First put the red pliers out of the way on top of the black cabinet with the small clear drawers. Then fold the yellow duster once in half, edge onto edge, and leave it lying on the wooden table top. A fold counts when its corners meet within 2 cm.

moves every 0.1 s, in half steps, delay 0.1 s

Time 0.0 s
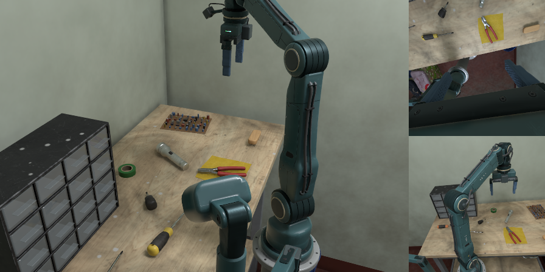C530 R526597515500600500535500594110

hold
R501510503
R501524510500498500495
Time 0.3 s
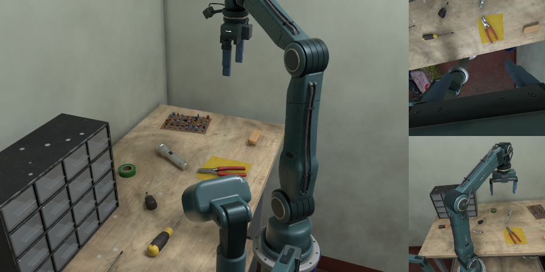C530 R526597515500600500535500594110

R503552523502496501500
R506580533502494501491
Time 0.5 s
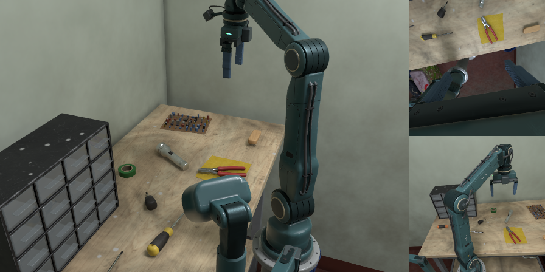C530 R526599516500600500534500594110

R509602542502492501500
R509610544502490501496
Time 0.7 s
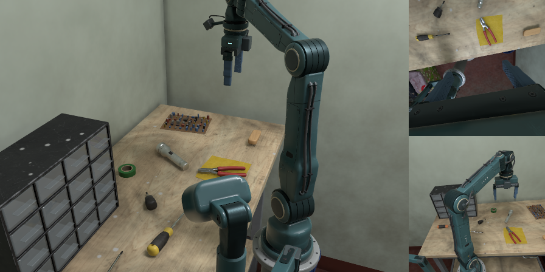C530 R527608520500600501532500595101

R509614544502490501500
R509616544503488502495
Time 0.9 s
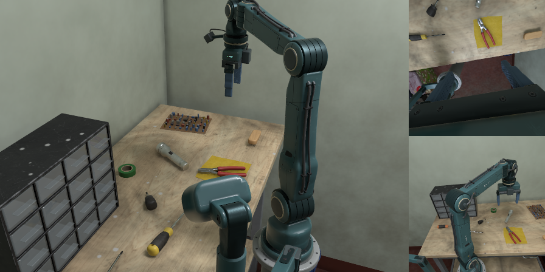C530 R527616523500600501530499595097

R509618542504488500500
R508618539504486500496
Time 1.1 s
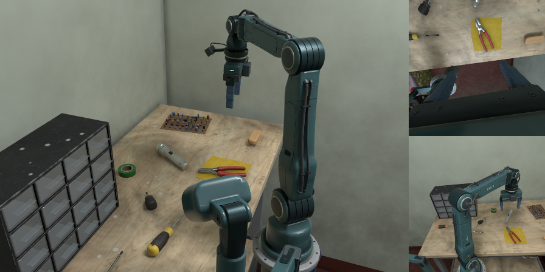C530 R528630528499600502525499597092

R506618538502486501500
R505618535502486505495
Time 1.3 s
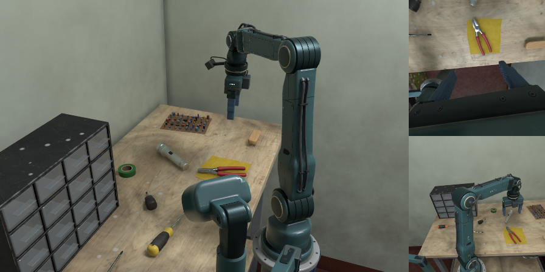C530 R529641532499600503521497598088

R504618534500484512500
R501620531499484518496
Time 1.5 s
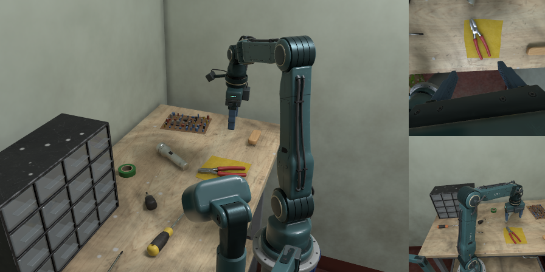C530 R529652535497600503516498599083

R500618528498482520500
R501616523500482521500
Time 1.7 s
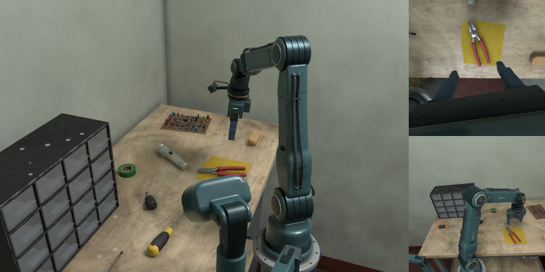C530 R529664538490600502511499599079

R501596519502484517500
R499570513501490514500
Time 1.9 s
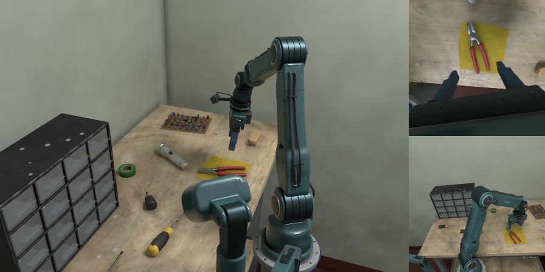C530 R529675540484599501505500600079

R498540508501494507500
R501518503501498503497
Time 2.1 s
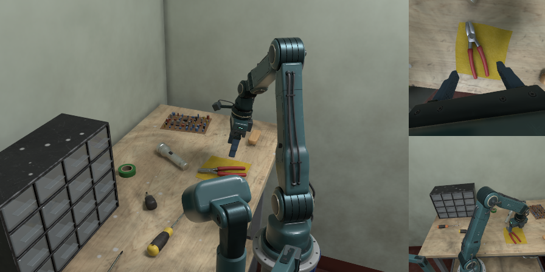C530 R529680542480598500502500600079

R502504501500500500500
R500498500500500500497
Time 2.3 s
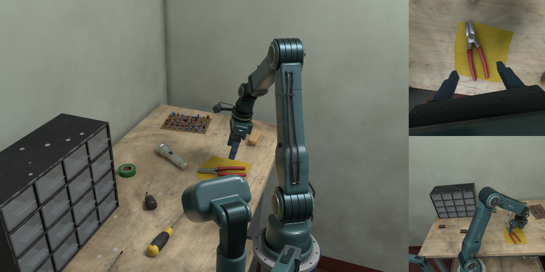C530 R529682542479598500501500600079

R500500500500500500497
R500500500500500500497
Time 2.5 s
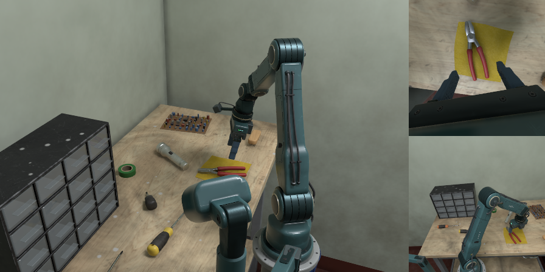C530 R529682542479598500501500600076

hold
hold
R491514500500500504500
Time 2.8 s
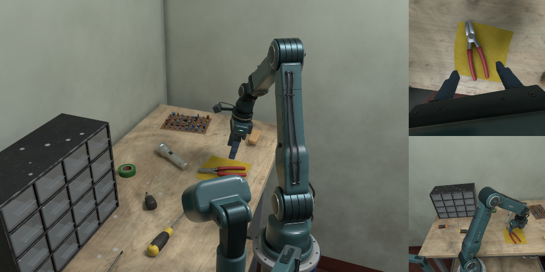C530 R529682542479598500501500600076

R479530500501500510500
R463560497499500518500
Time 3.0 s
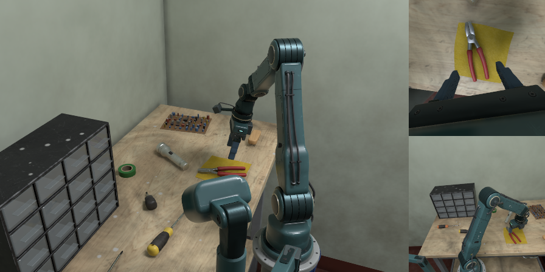C530 R528683542478597500501500600076

R452578496501498523500
R458586497499498518500
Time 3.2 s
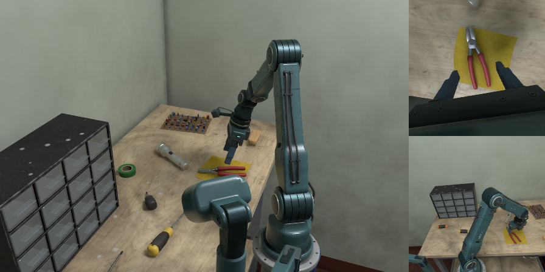C530 R525689542472596500501500600076

R471572498500496509500
R485550498
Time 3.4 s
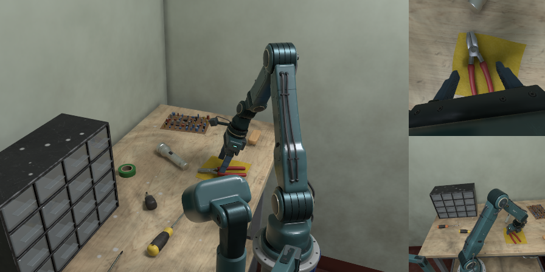C530 R521697541466594500500500600076

R494532499
hold
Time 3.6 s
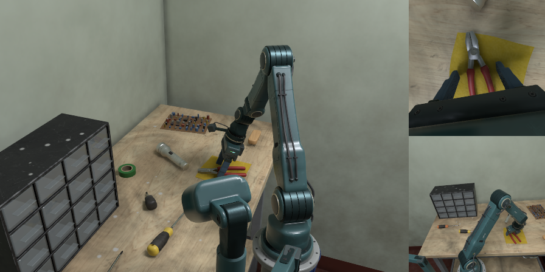C530 R520702541466594499499501600076

R500506500
hold
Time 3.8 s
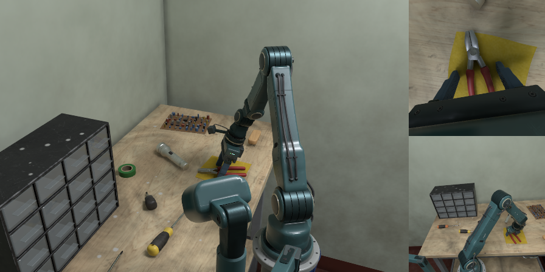C530 R520703541466594499499500600076

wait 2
R502498501500500500490
R502498501500500500490
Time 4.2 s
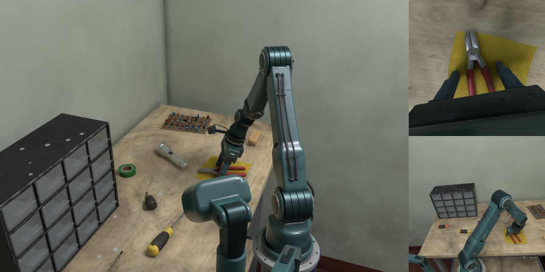C530 R520703541466594499499500600076

R500498500500500500490
R500500500500500500460
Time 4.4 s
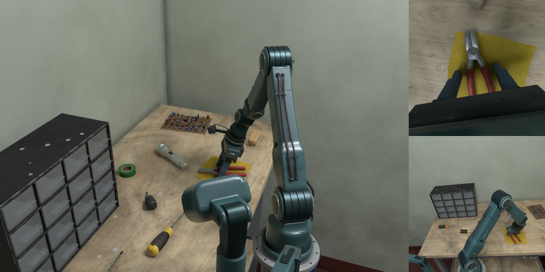C530 R520703541466594499499500600066

R500500500500500500460
R500500500500500500460
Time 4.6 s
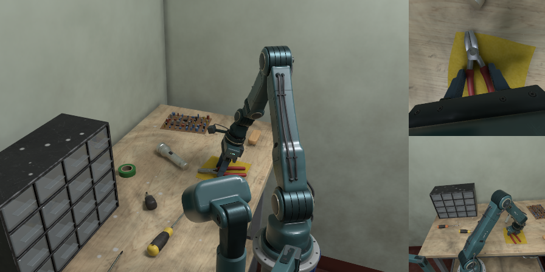C530 R520703541466594499499500600048

R500500500500500500490
R500500500500500500490
R500500500500500500490
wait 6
R500484500
R498462499
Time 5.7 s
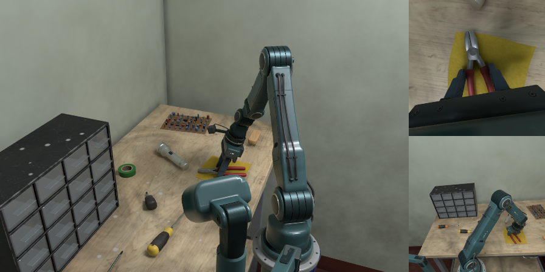C530 R520703541466594499499500600048

R491428492
R479400481500496500500
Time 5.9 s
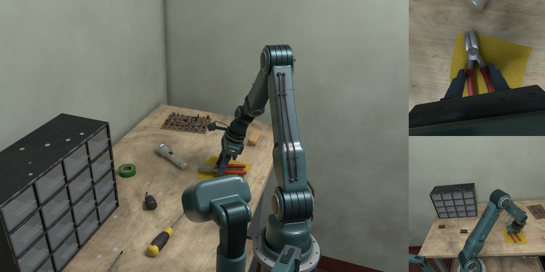C530 R519698541466594499499500600048

R461388467
R448394454503494499500
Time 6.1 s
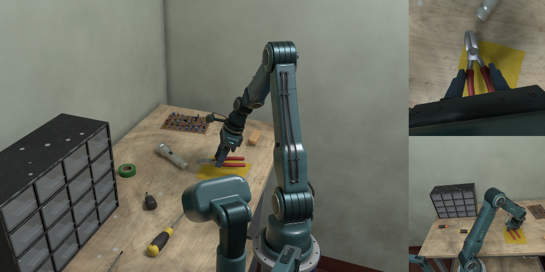C530 R517688539466594499498500600048

R439402445503494499500
R435406440502492501500
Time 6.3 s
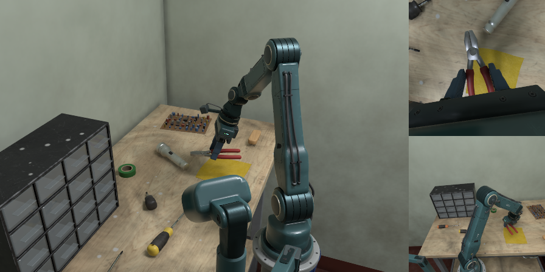C530 R512679534467594499496499600048

R432406441500492500500
R432408441500490500500
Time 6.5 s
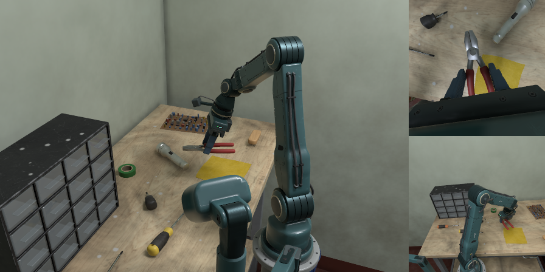C530 R506670528466594499494499600048

R432406441502490501500
R433406439501490503500
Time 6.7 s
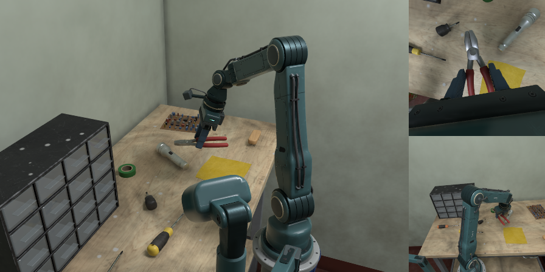C530 R501663524467594499492499600048

R430406440501490503500
R429406439501490503500
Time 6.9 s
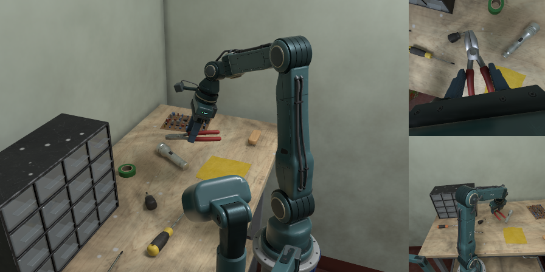C530 R493652517466594498488498599048

R428412441502490501500
R424414439501490503500
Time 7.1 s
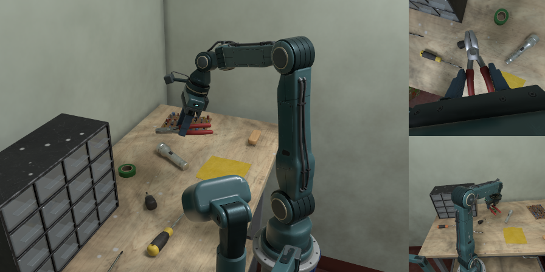C530 R486643511466594497485497599048

R420422439501490503500
R413426438502490505500
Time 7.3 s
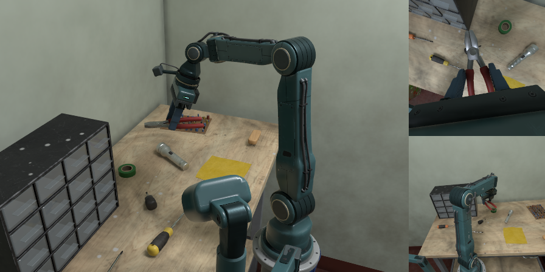C530 R479635506466594496481497598048

R406434438502490505500
R400440437502490508500
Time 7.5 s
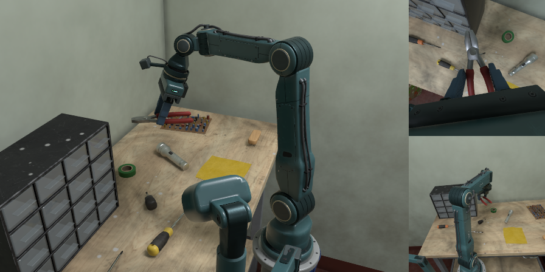C530 R471629500464593496478496598048

R395450438502492508500
R391458437501492510500
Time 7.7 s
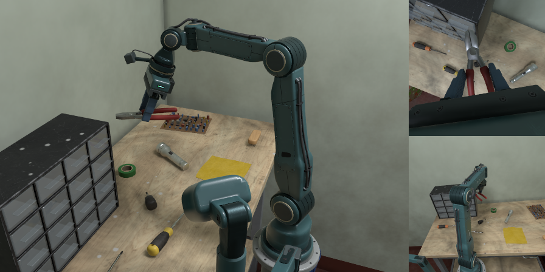C530 R464624495463593496476495597048

R387468439500492509500
R386474441500492509500
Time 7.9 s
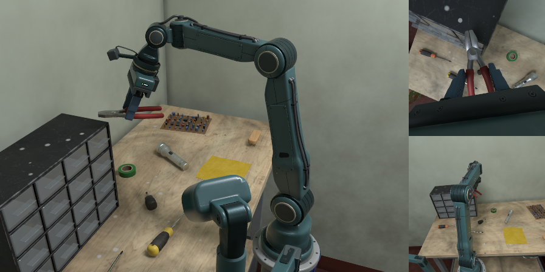C530 R451620488460592495473493596048

R383484443500494509500
R382492445500496509500
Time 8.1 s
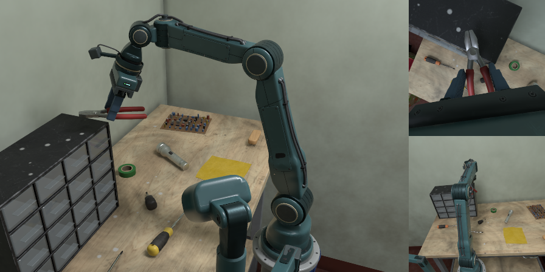C530 R443618483459591494471493596048

R381498447498498508500
R383504448
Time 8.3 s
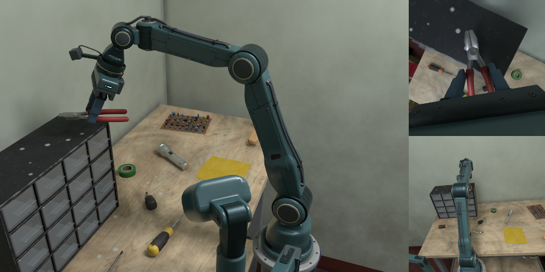C530 R429617477456589493470492595048

R397518458497500501500
R418532470497500496500
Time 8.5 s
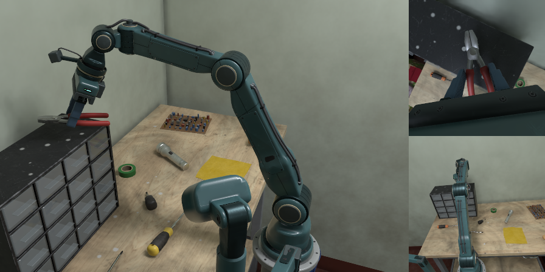C530 R418617472455589493470493595048

R444538485497500494500
R466538495498498492500
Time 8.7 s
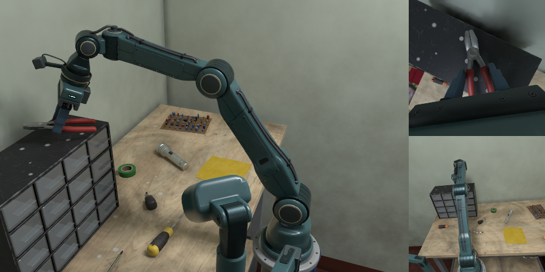C530 R411621469456590492470494595048

R486524501
hold
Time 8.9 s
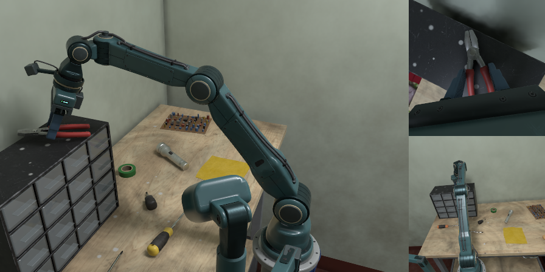C530 R408624469459591491469495595048

R500500500
hold
hold
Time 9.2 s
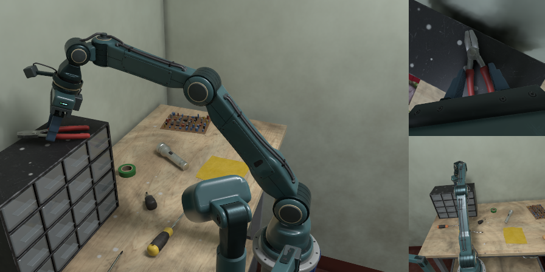C530 R408625469459591491469496595048

R500500500
R500506500
R500510500
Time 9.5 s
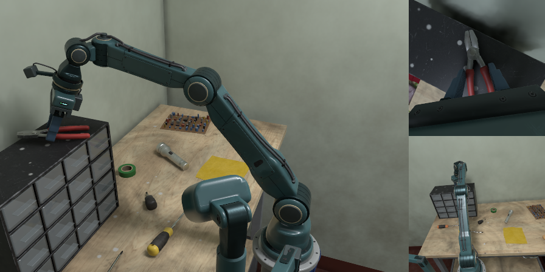C530 R408625469459591491469496595048

R501512498
R502514501
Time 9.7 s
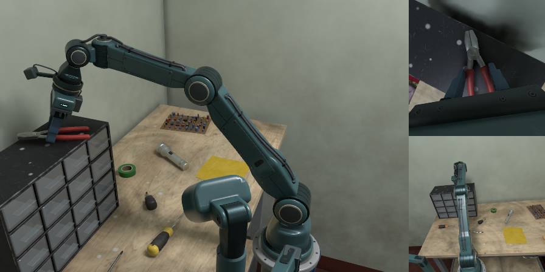C530 R408626469459591491469496595048

R500514500
R500496500
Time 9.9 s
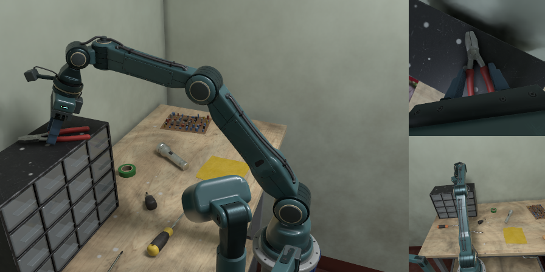C530 R408627469459591491469496595048

hold
hold
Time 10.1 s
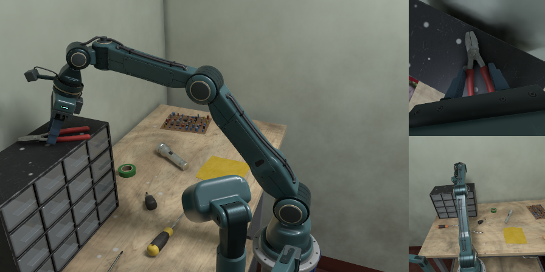C530 R408627469459591491469496595048

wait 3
R500500500500500500522
hold
hold
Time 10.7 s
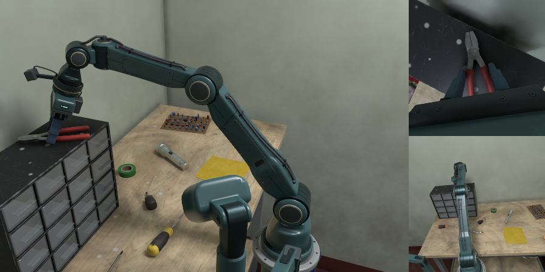C530 R408627469459591491469496595048

hold
hold
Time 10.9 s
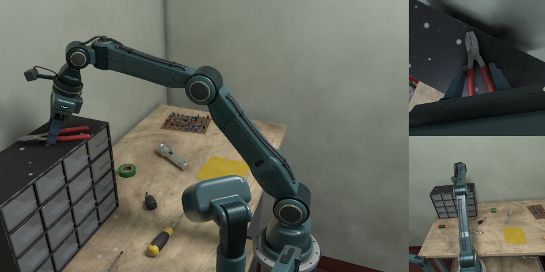C530 R408627469459591491469496595060

hold
hold
R500500500
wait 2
R503486502501500503500
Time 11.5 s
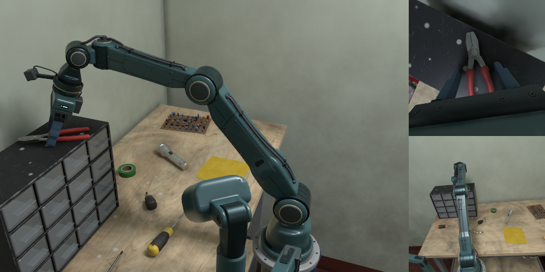C530 R408627469459591491469496595070

R509468505502502505500
R528444516504504509500
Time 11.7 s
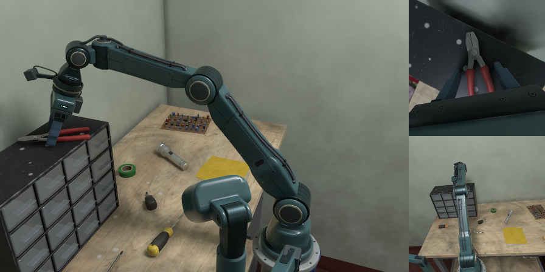C530 R408626469459591491469495595070

R548438529509506509500
R574456548513508501500
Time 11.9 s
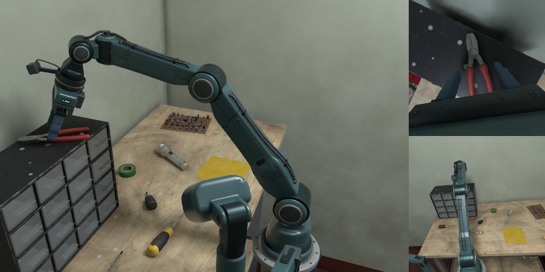C530 R410622470456590492470494595070

R593486564516510488497
R604508572516512479500
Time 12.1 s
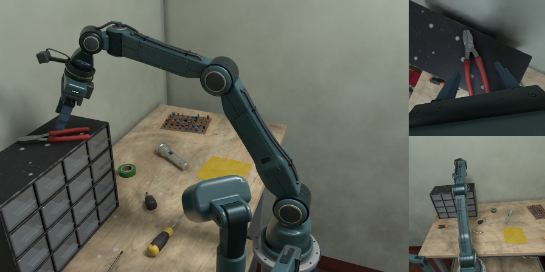C530 R416616474454589497473489596070

R608518572515512477496
R608524570512512475500
